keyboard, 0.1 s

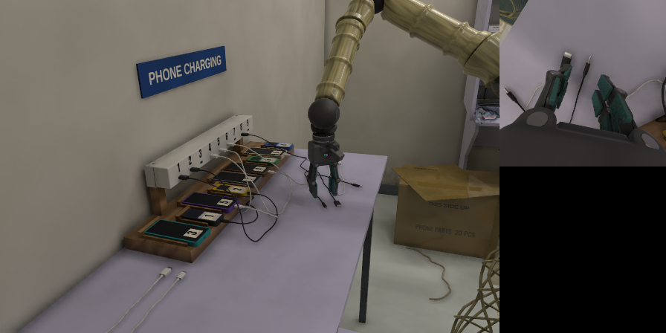R 196 505 1086, 1 100 -1, -99 1 -14, 48. Base. Camera 1356, -2 36 93, 100 5 0

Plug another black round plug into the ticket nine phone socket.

> a1
